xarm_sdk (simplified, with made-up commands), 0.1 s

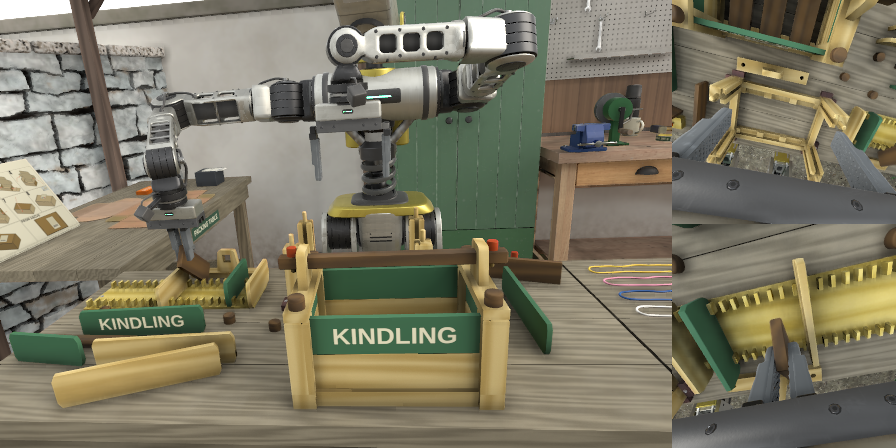R 313 -433 106, -11 1 -99, 0 -100 -1, 11. L 402 -47 290, 0 0 -100, 0 -100 0, 110. Base. Camera 1173 2 433, -95 -10 -30, -9 99 -7
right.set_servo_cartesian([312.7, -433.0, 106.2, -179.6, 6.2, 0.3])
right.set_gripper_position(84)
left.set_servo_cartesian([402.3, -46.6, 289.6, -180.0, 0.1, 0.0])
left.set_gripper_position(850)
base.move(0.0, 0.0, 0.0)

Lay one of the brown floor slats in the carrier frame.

right.set_servo_cartesian([308.1, -433.0, 113.2, -179.8, 5.5, 0.3])
right.set_gripper_position(0)
left.set_servo_cartesian([401.1, -46.0, 289.8, -180.0, 0.0, 0.0])
base.move(-0.2, 0.0, 0.0)
